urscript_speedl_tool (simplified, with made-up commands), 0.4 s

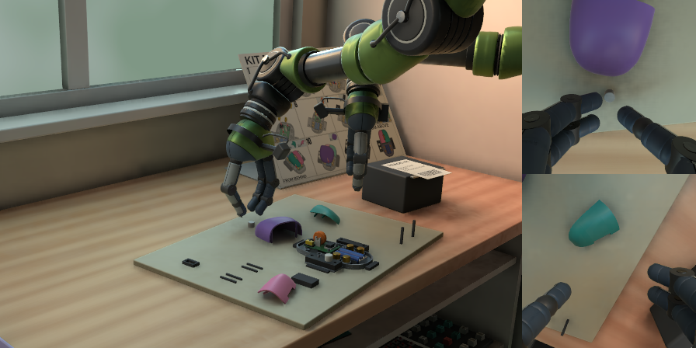R 185 365 1242, 0 100 0, 11 0 99, 71, tips 0 -44 146, 12 43 146, -12 43 147. L -9 411 1185, 0 100 0, -76 0 -65, 14, tips 0 16 145, 12 -15 147, -12 -15 147. Base. Camera 457, 1 29 96, 100 -3 0

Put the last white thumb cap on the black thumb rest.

right: speedl(in_tool([0.000, 0.000, 0.000, 0.00, 0.00, 0.00]), a=5)
right: rq_move(111)
right: set_thumb([0.000, 0.000, 0.000])
right: set_index([0.000, 0.000, 0.000])
right: set_middle([0.000, 0.000, 0.000])
left: speedl(in_tool([0.003, 0.000, 0.041, 0.00, 0.00, 0.00]), a=5)
left: rq_move(226)
left: set_thumb([0.000, 0.000, 0.000])
left: set_index([0.000, 0.000, 0.000])
left: set_middle([0.000, 0.000, 0.000])
set_base([0.000, 0.000, 0.000])
